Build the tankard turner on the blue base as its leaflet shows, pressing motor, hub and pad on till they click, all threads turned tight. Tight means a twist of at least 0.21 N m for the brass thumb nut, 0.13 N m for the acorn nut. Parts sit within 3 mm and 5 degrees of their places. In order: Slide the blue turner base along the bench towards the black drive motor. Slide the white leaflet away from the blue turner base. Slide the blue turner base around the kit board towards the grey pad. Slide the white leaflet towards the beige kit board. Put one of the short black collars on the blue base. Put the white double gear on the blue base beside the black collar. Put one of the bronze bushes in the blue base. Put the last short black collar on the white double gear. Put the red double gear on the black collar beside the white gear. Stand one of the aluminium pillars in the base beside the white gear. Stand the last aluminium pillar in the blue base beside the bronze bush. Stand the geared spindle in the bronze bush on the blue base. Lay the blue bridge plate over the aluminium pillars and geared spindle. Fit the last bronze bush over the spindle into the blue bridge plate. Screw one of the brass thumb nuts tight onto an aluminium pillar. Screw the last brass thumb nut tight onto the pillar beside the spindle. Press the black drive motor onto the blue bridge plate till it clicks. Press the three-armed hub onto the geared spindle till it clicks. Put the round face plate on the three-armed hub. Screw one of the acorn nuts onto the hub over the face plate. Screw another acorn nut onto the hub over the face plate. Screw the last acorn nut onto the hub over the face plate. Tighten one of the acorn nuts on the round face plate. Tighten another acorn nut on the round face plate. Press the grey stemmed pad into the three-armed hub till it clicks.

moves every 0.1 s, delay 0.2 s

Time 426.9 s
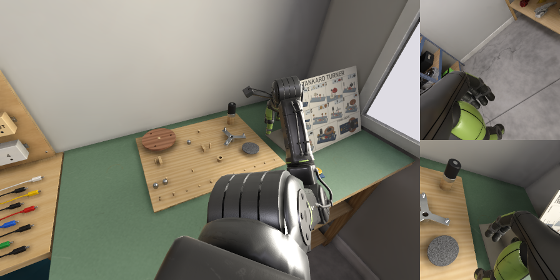C541 R549613407499600500523500597053t515513624i524581625m506581625r490540566l479539559e555608326 L409579120500600500590500543041t515481624i521425625m504425625r487425621l472424609e479582103 E430540

R462492542500494499500
R461491541501494500500
R461491540501495500500
R463492539501495500500
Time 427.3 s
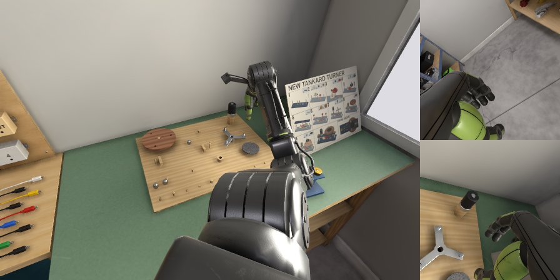C541 R533609425500600499515501599054t515513624i524581625m506581625r490540566l479539559e548597341 L409579120500600500590501543041t515481624i521425625m504425625r487425621l472424609e480582103 E430540

R469495533501496500500
R481503520
R491509508501499501500
R497507502
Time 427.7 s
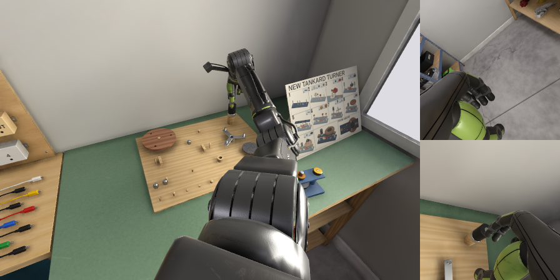C541 R519607441501600499509501600054t515513624i524581625m506581625r490540566l479539559e541586351 L409579120500600500590500543041t515481624i521425625m504425625r487425621l472424609e480582103 E430540

R499502500e503500499
hold
hold
B499499500
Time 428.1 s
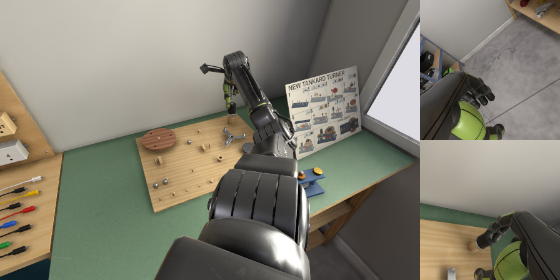C541 R518610442500600500508500600054t515513624i524581625m506581625r490540566l479539559e541586350 L409579120500600500590501543041t515481624i521425625m504425625r487425621l472424609e480582103 E430540

B494494500
B487488500
B484487500
B490492500
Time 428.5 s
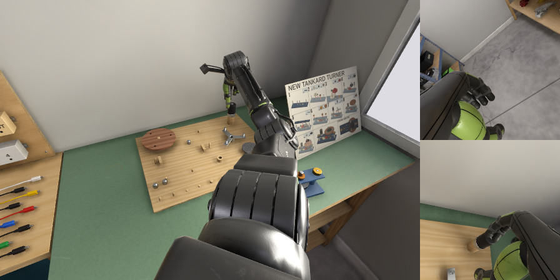C540 R518609442500600500508500600054t515513624i524581625m506581625r490540566l479539559e544586352 L409580120500600500590500543041t515481624i521425625m504425625r487425621l472424609e482582104 E430540

hold
hold
hold
hold
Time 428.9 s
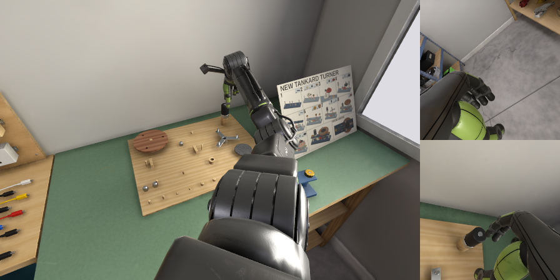C541 R516610441499600500508500600054t515513624i524581625m506581625r490540566l479539559e539586350 L408578120499600500590501543041t515481624i521425625m504425625r487425621l472424609e477582102 E430540

hold
hold
hold
hold
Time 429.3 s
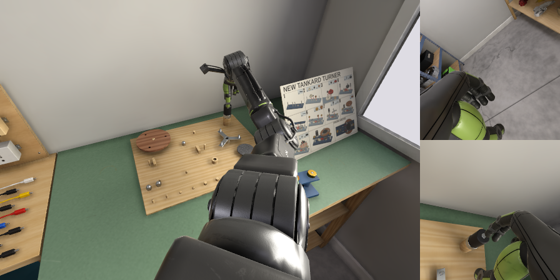C541 R518610442500600500508500600054t515513624i524581625m506581625r490540566l479539559e542586351 L409579120500600500590500543041t515481624i521425625m504425625r487425621l472424609e480582103 E430540

hold
R498500507
R498501517
R499503523
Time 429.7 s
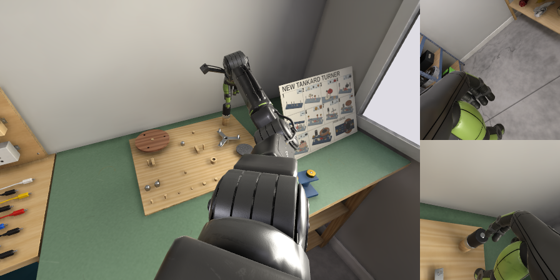C541 R518610442500600500508500600054t515513624i524581625m506581625r490540566l479539559e541585351 L409579120500600500590501543041t515481624i521425625m504425625r487425621l472424609e480582103 E430540

R499504525
R500505521
R501507513
R501509505
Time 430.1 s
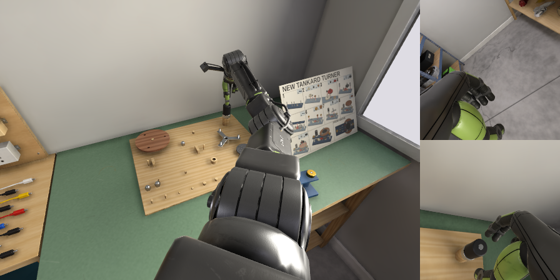C541 R517612452500600499508501600054t515513624i524581625m506581625r490540566l479539559e535574356 L409579120500600500590501543041t515481624i521425625m504425625r487425621l472424609e480582103 E430540

R500506501
hold
hold
hold
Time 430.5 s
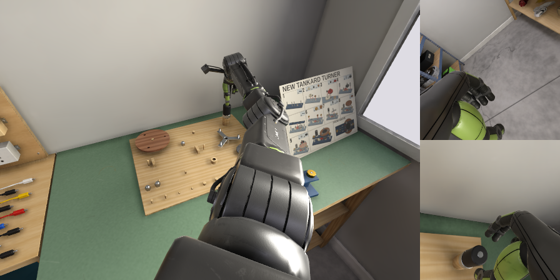C541 R518615454500600500508500600054t515513624i524581625m506581625r490540566l479539559e534574357 L409579120500600500590501543041t515481624i521425625m504425625r487425621l472424609e480582103 E430540

hold
R499498498
hold
R499498498
hold
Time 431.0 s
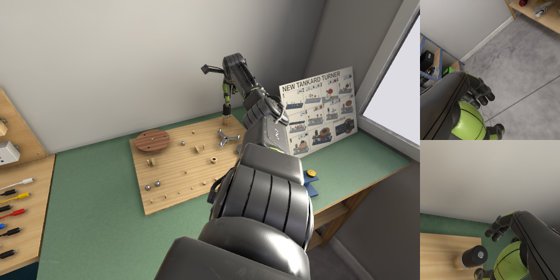C541 R517615454500600500508500600054t515513624i524581625m506581625r490540566l479539559e534574356 L409579120500600500590501543041t515481624i521425625m504425625r487425621l472424609e480582103 E430540

hold
hold
Re503496500
Re506491500
Re506489501
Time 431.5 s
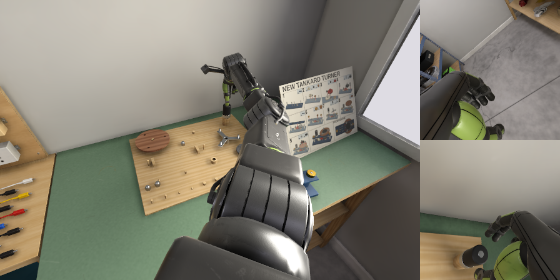C541 R517615454500600500508500600054t515513624i524581625m506581625r490540566l479539559e535574356 L409579120500600500590501543041t515481624i521425625m504425625r487425621l472424609e480582103 E430540

Re505490501
R499499499
hold
hold
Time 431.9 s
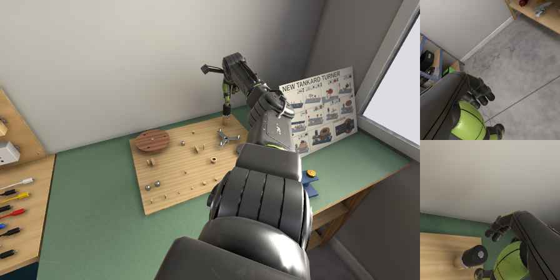C541 R518615454500600500508500600054t515513624i524581625m506581625r490540566l479539559e537570357 L409579120500600500590501543041t515481624i521425625m504425625r487425621l472424609e479582103 E430540

hold
R499506500t500503500i500499500
R500514500t501510500i499496500m500496500r500500499
R501518500t500503500i500496500r500501500
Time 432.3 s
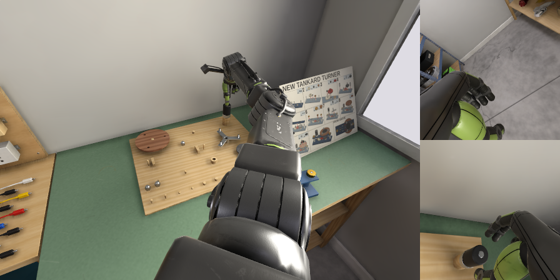C541 R517616454500600500508500600053t515513624i524581625m506581625r490540566l479539559e537570357 L409579120500600500590501543041t515481624i521425625m504425625r487425621l472424609e479582103 E430540

R501518501t501509499i499495499m500495499r500500499
R500515500t500498500i500499500m500499500r500500501
R499511499
R499505499
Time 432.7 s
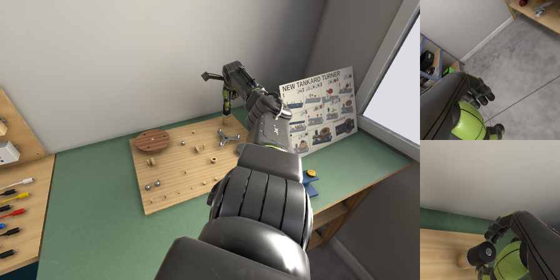C541 R518624454500600500508500600040t516521624i523576625m506577625r490540566l479539559e535574356 L409579120500600500590501543041t515481624i521425625m504425625r487425621l472424609e479582103 E430540

hold
hold
Rt500504500i500495500m500495500
hold
Rt500504500i500495500m500495500
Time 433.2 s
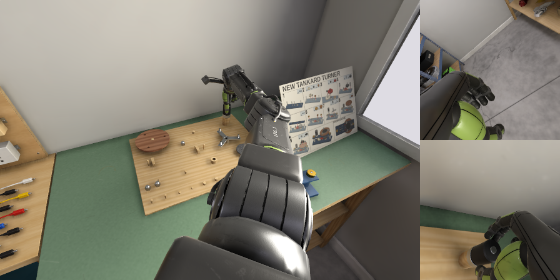C541 R518625454500600500508500600044t515517624i523576625m506577625r490540566l479539559e535574356 L409579120500600500590501543041t515481624i521425625m504425625r487425621l472424609e479582103 E430540

Rt500504500i500495500m500495500
Ri500495500m500495500
Rt500503500i500495500m500495500
Rt500499500i500497500m500498500
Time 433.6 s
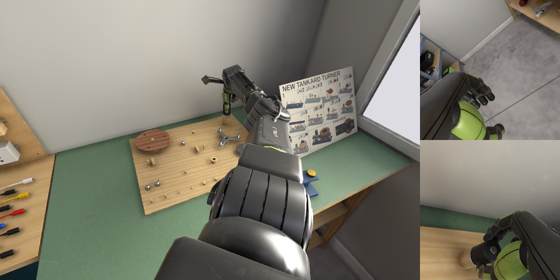C541 R518625454500600500508500600033t515522624i523569626m506570625r490540566l479539559e535574356 L409579120500600500590501543041t515481624i521425625m504425625r487425621l472424609e479582103 E430540

Rt501515497i499493498m500494498r500500498l500500499
Rt503531490i498486495m499488494r500500497l500500497
Rt504542483i498481493m499482492l501500497
Rt504539483r500500497
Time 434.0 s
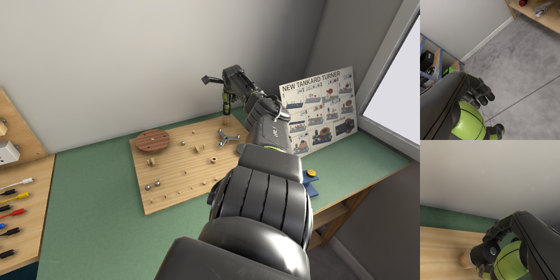C541 R518625454500600500508500600029t515524624i523567625m506568625r490540565l478539558e535574356 L409579120500600500590501543041t515481624i521425625m504425625r487425621l472424609e479582103 E430540

Rt504539483i497479493m500481492r500500497l501501498
Ri497479493l501501498
Rr500500497l500500498
Rr500500497l500500498
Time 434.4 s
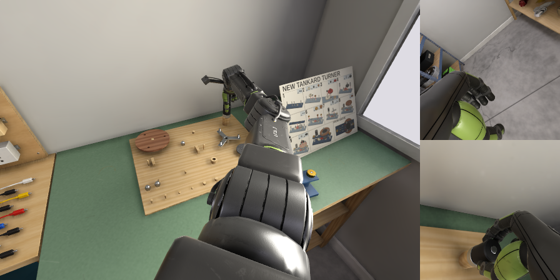C541 R518625454500600500508500600027t515525624i524567625m506568625r490540561l479540555e535574356 L409579120500600500590501543041t515481624i521425625m504425625r487425621l472424609e479582103 E430540

R500497500
R499489499r500501497l500501498
R499478499
R499466499
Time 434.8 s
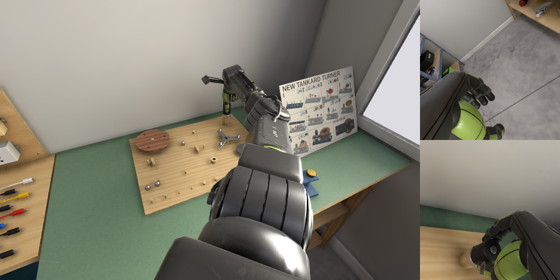C541 R518624454500600500508500600027t515525624i525567625m507568625r490540558l479540553e535574356 L409579120500600500590501543041t515481624i521425625m504425625r487425621l472424609e479582103 E430540

R499462497
R499471491500499500500t505539483r499501499l500501499
R500484486500498500500
R503490484500498500500
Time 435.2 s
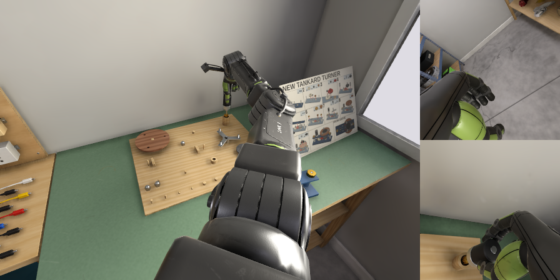C541 R518611453500600500508500600027t515525624i525567625m507568625r490541557l479541552e538570356 L409579120500600500590501543041t515481624i521425625m504425625r487425621l472424609e480582103 E430540

R503489484500498500500t506539483r500502499
R503489478500497500500
R504492462499496500500e520530480
R508495448499494500500
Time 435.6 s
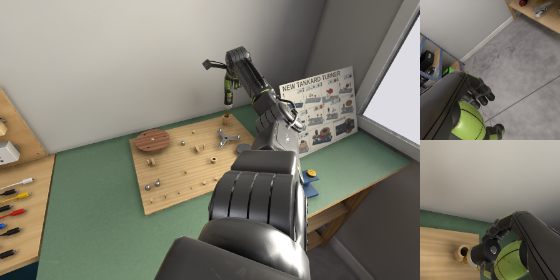C541 R519607446500600501504500600027t515525624i525567625m507568625r490543556l478542551e543579352 L409579120500600500590501543041t515481624i521425625m504425625r487425621l472424609e479582103 E430540

R511496442500493499500
R511496442500493499500
R509496442499491500500
R508497443498489500500e518523467
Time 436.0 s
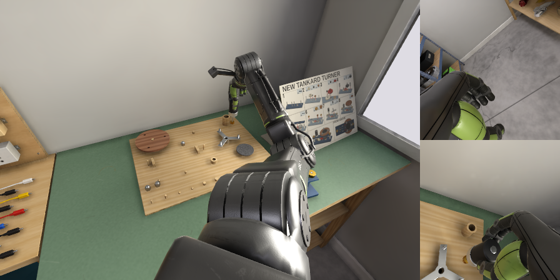C541 R524606423500600502495498600027t516525624i525567625m507568625r490543556l478542551e553596339 L409579120500600500590501543041t515481624i521425625m504425625r487425621l472424609e479582103 E430540

R508497443498487500500e518520466
R508497442499484500500e516519465
R508497442499481500500e516516464
R508498442498479500500e526504459
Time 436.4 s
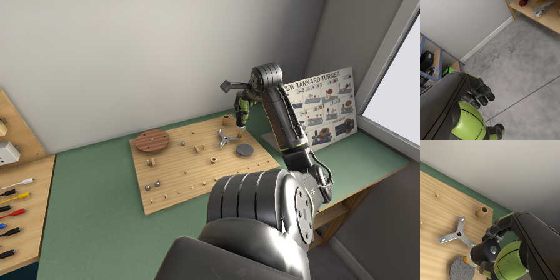C541 R529604398500600502477498597027t516525624i525567625m507568625r490543556l478542551e561605324 L409579120500600500590501543041t515481624i521425625m504425625r487425621l472424609e479582103 E430540

R508498442498477500500e527499457
R508497443498475500500e526496456
R508497443498473501500e521496456
R508497444499473501500e513499459
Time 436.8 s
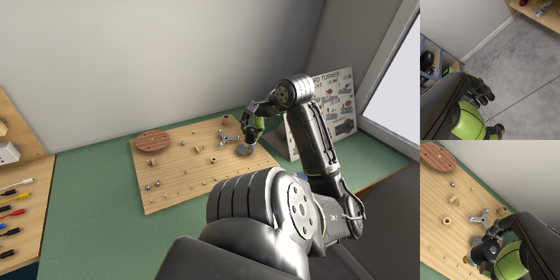C540 R534603374501600501447499585027t516525624i525567625m507568625r490543556l478542551e571606306 L409579120499600500590501543041t515481624i521425625m504425625r487425621l472424609e479582103 E430540

R507497448499475501500e509500462
R505500456498479500500e512493463
R502507473498486500500e507495471
R500511488e499503482
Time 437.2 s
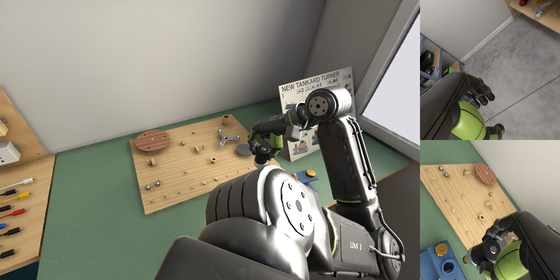C540 R538603352501600501421500561027t516525624i525567625m507568625r490543556l478542551e577605289 L408579120500600500590501543041t515481624i521425625m504425625r487425621l472424609e479582104 E430540

R498507498499498502500t506539483i496478492e497504493
R498502501499499501500
hold
hold
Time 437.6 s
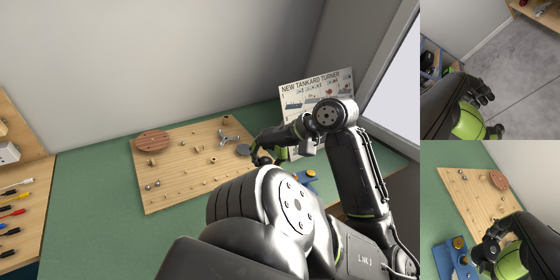C540 R538606348500600500418499557027t517525624i524567625m507567625r490543556l478542551e576606284 L408579120500600500590500543041t515481624i521425625m504425625r487425621l472424609e479582104 E430540

hold
hold
R499499502
R499500502
hold
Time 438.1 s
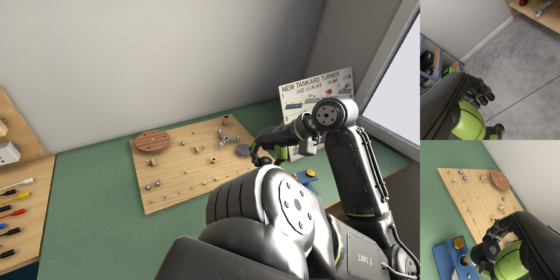C540 R538606349500600500418500557027t517525624i524567625m507567625r490543556l478542551e576606285 L408579120500600500590500543041t515481624i521425625m504425625r487425621l472424609e479582104 E430540

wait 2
Rt503539483
R499502501
R499504501
R499505501500500499500
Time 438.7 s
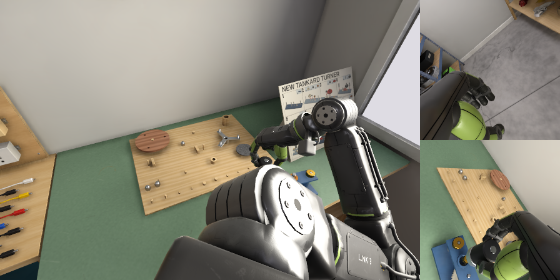C540 R538606349500600500418500557027t517525624i524567625m507567625r490543556l478542551e576606284 L408579120500600500590500543041t515481624i521425625m504425625r487425621l472424609e479582104 E430540

R499504501
R499505501
R499505500
R499505500
